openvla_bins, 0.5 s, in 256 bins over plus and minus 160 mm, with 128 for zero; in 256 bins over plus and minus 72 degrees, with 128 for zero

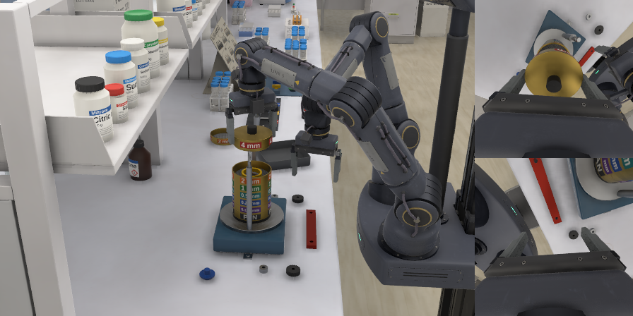R 221 46 1759, 1 90 43, -93 -14 33, 110. L 39 -59 1629, 1 90 43, 93 -17 32, 106. Base. Camera 937, -1 -90 -43

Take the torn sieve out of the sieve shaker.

97 102 84 128 135 131 255 130 141 53 128 128 128 213 128 128 128
